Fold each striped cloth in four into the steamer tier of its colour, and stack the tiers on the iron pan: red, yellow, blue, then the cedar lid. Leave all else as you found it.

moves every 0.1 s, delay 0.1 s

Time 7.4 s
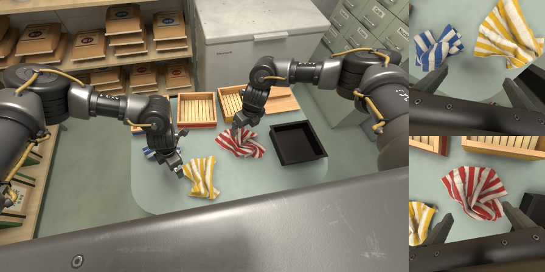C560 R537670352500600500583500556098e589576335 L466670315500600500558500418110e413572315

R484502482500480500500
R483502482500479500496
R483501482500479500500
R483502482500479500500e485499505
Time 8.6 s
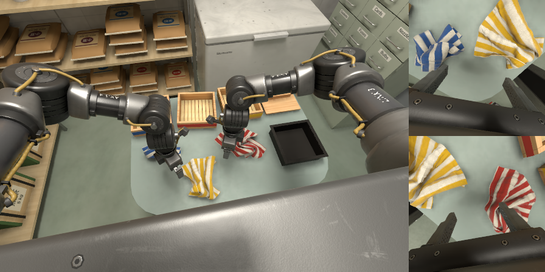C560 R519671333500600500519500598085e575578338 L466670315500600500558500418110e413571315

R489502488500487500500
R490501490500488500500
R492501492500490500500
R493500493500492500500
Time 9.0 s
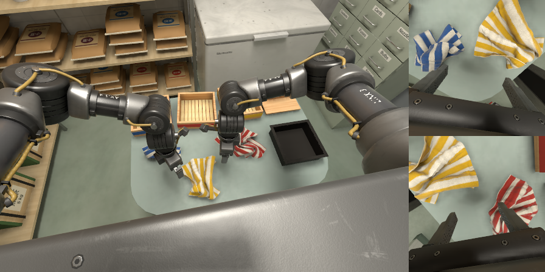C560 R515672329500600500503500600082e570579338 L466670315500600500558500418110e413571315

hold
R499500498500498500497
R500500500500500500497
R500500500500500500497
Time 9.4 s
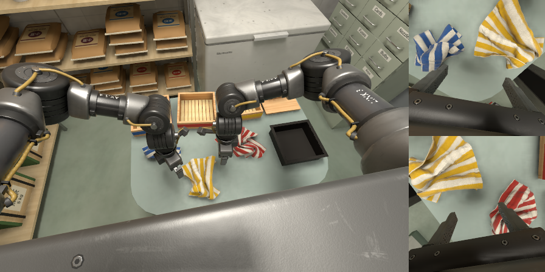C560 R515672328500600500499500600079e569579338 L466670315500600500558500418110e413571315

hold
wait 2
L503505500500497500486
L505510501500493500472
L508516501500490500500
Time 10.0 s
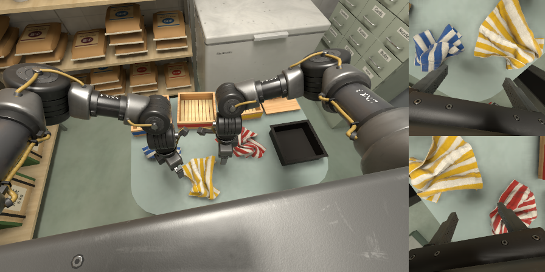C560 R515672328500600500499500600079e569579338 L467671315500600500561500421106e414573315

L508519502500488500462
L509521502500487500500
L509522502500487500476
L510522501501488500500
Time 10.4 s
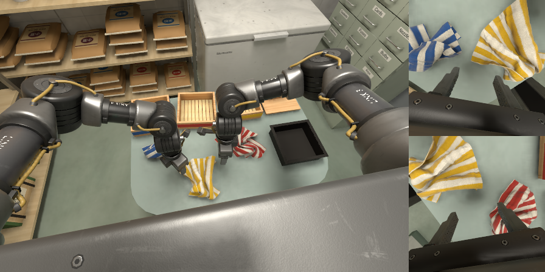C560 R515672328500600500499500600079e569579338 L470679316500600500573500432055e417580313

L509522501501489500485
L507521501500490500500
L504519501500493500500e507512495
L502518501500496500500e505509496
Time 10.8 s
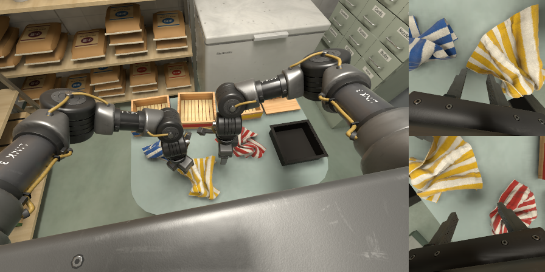C560 R514672328500600500499500600079e569579338 L473687316500600500581500442040e421586311

L500517500501498500500e504509496
L500516500
L500514500500499500500
L500512499
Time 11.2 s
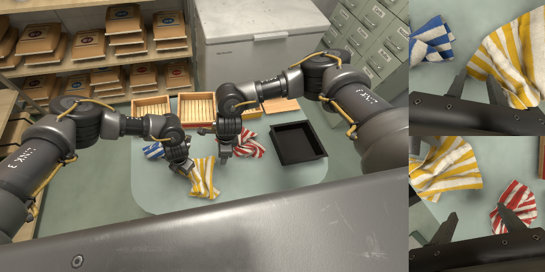C560 R515672328500600500499500600079e569579338 L473693316500600500582500443040e423590309

L500509500500499499500
L500505500
hold
hold
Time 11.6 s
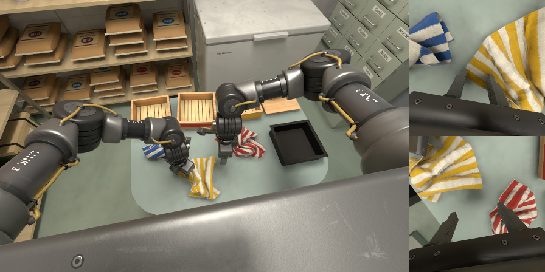C560 R515672328500600500499500600079e569579338 L473696316500600500583500444040e423591308

L500500500
L500501500
L500502500
L500503499
L500503500
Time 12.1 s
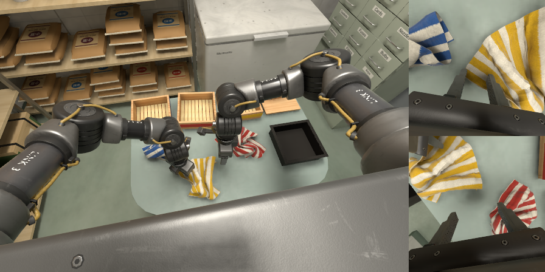C560 R514672328500600500499500600079e569579338 L473696316500600500583500444040e423592308

L500503500
L500503500
L501503500
L501503500
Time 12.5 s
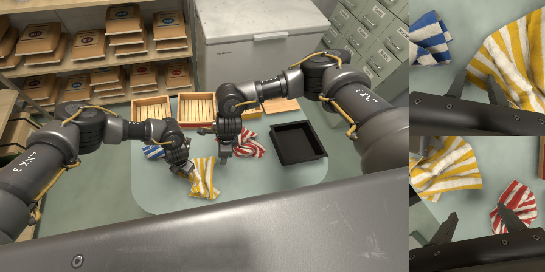C560 R515672328500600500499500600079e569579338 L473697316500600500583500444040e423593308

L500502500
L500502500
L499502500
L500503500
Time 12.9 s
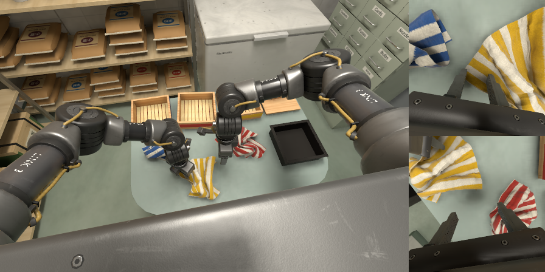C560 R515672328500600500499500600079e569579338 L473698316500600500583500444040e424593308

L500503500
L500503500
hold
hold
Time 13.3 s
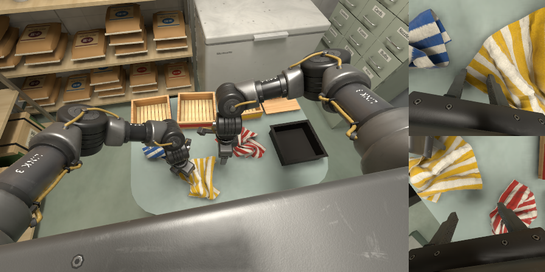C560 R515672328500600500499500600079e569579338 L473699316500600500583500444040e424594307

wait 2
L500502500500500500490
L500502500500500500490
L500502499500500500490
L500502499
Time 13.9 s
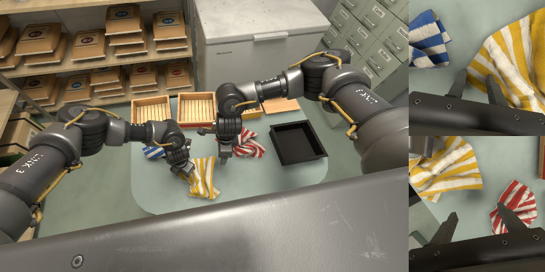C560 R514672328500600500499500600079e569579338 L473699317500600501583500444030e424594308

L500502499500500500495
hold
L500502499499500500491
hold
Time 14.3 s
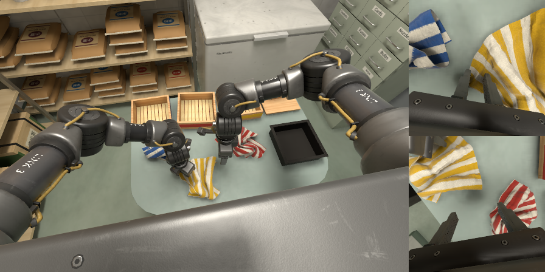C560 R514672328500600500499500600079e569579338 L473699316500600501583500444019e424594307

L500503499500500500503
hold
L499502499500500500494
L499502500499500500490
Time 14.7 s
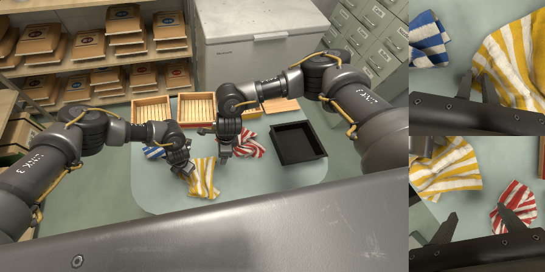C560 R514672328500600500499500600079e569579338 L473699316500600501583500444020e424594308

hold
L500503500500500500503
L500503499500500500497
hold
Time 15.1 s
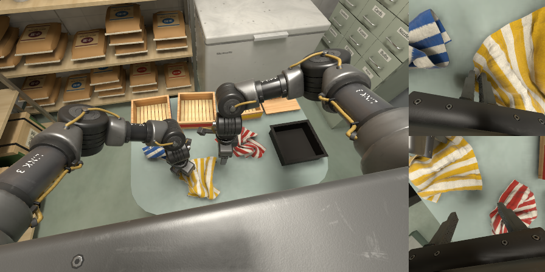C560 R515672328500600500499500600079e569579338 L473699317500600500583500444012e424594307

L499502499
L499502500500500500503
L499503500500500500495
hold
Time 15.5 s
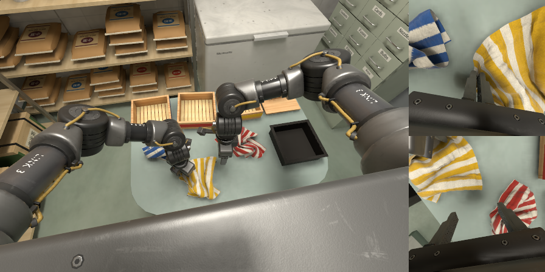C560 R514672328500600500499500600079e569579338 L473699316500600500583500444006e424594307

hold
hold
L499502499
hold
hold
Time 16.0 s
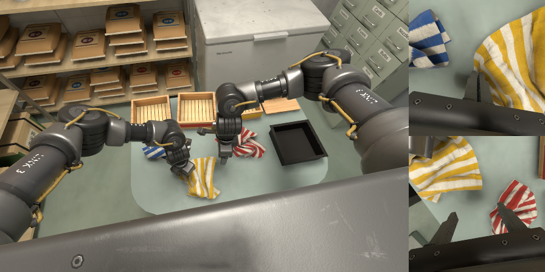C560 R514672328500600500499500600079e569579338 L473699316500600500583500444003e424594307

L499503499
hold
hold
L498498499500502500500
L497493499499503500500
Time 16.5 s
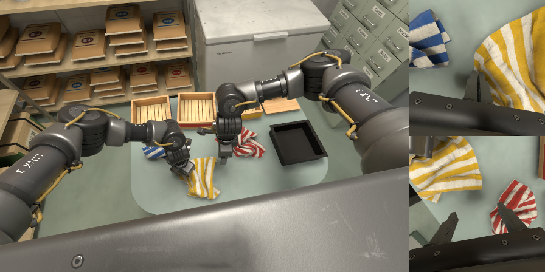C560 R514672328500600500499500600079e569579338 L473699316500600500583500444003e424594307

L496487500499504500500
L497483500500505500500
L496483500500505500500
L495486499500505500500
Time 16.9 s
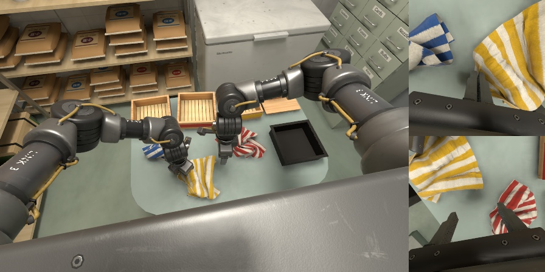C560 R515672328500600500499500600079e569579338 L472694316500600500579500438003e421590309

L493489500499505500500
L491492500500506500500
L489494500500507500500
L486495500500507500500
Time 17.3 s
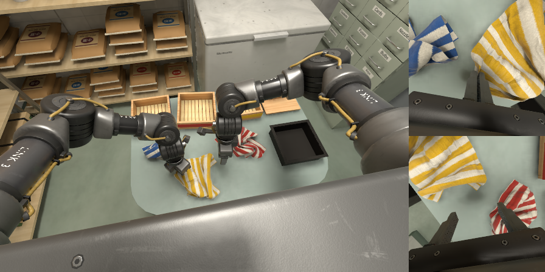C560 R514672328500600500499500600079e569579338 L469690316500600500574500433003e418587310

L484495500500507500500
L483496500500506500500e485491501
L481496500500507500500e484490501
L482496500500507500500e484491500
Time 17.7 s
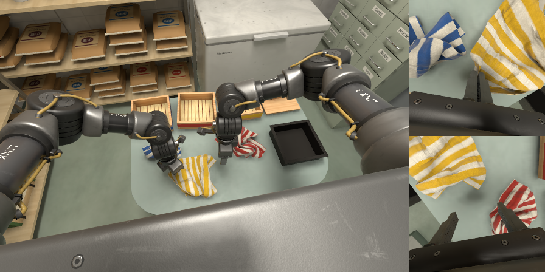C560 R515672328500600500499500600079e569579338 L462688316500600500568500427003e412584310

L481496499500507500500e483492499
L483497499500506500500
L484497500500505500500
L485498500500505500500
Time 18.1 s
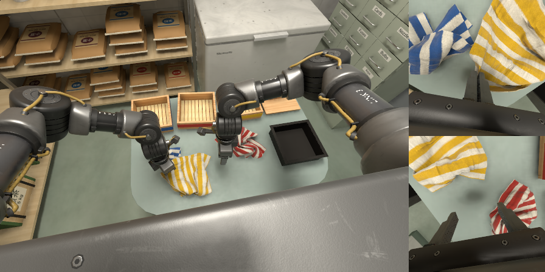C560 R515672328500600500499500600079e569579338 L456687316500600500562500421003e406581310

L487498500500504500500
L491499499499503500500
L495499500500502500500
L498500500500501500500
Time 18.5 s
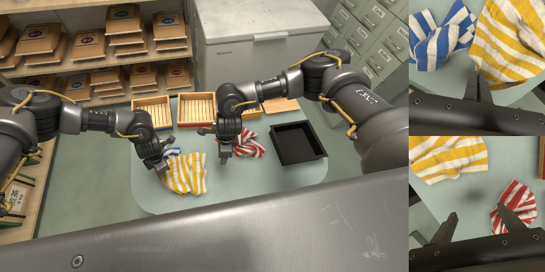C560 R515672328500600500499500600079e569579338 L452687316500600500558500419003e403580309

hold
hold
hold
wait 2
R495504501500502500494
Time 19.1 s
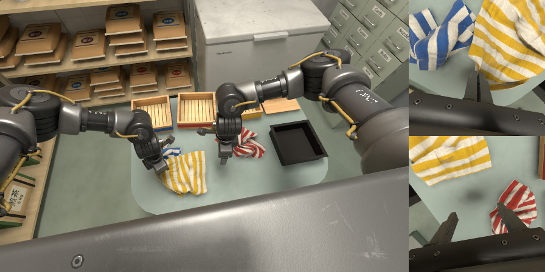C560 R515672328500600500499500600079e569579338 L452687316500600500558500418003e403580309

R489507503500504500488
R483511505500505500500
R480512507500506500492
R478514507500507500500
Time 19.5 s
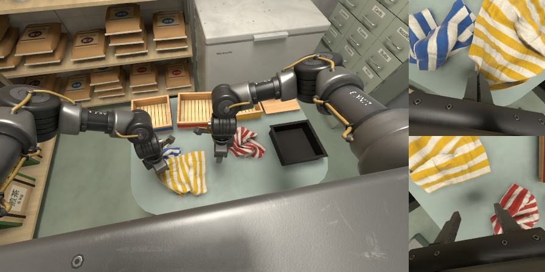C560 R509676329500600500505500600059e564582337 L452687316500600500558500418003e403580309

R477515507500508500494
R476515507500508500500
R476516507500508500493
R478516507500508500500
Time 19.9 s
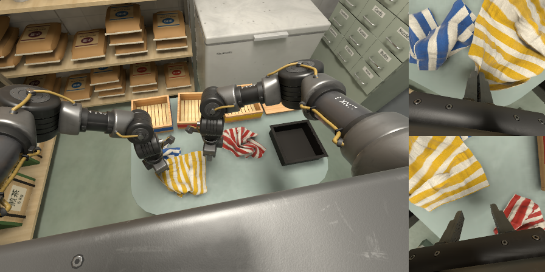C560 R501681332500600499514500599047e557585336 L452687316500600500558500418003e403580309

R481516506501507500493
R485516505501505501500
R489515503501503501500e486506495
R493515503500502500500
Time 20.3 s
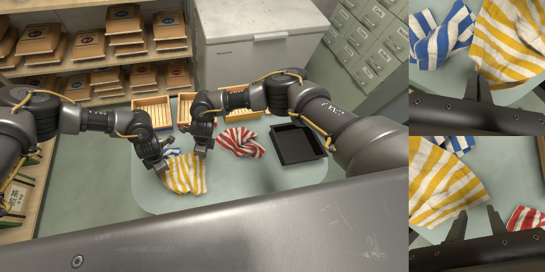C560 R494688334500600500522500597039e548590333 L452687316500600500558500418003e403580309

R495514501500502500500
R497515501
R498515500
R498514501
